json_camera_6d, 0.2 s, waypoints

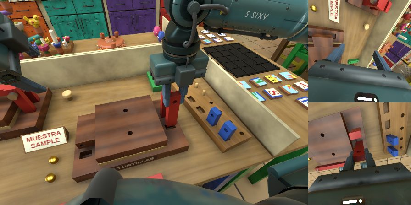R 50 -8 370, 1 70 71, 96 -20 19, 29. L -270 -74 330, -5 23 97, -32 -93 21, 86. Base. Head -16 46. Camera 414, 0 -70 -71
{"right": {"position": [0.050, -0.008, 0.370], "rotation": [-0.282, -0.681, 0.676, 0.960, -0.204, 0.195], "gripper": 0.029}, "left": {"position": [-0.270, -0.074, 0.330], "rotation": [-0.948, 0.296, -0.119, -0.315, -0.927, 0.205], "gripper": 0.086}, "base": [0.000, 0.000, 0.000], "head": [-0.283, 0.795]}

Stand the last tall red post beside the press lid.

{"right": {"position": [0.050, -0.004, 0.373], "rotation": [-0.282, -0.681, 0.676, 0.960, -0.204, 0.195], "gripper": 0.000}, "left": {"position": [-0.270, -0.074, 0.329], "rotation": [-0.948, 0.296, -0.118, -0.315, -0.927, 0.205], "gripper": 0.086}, "base": [0.000, 0.000, 0.000], "head": [-0.282, 0.795]}
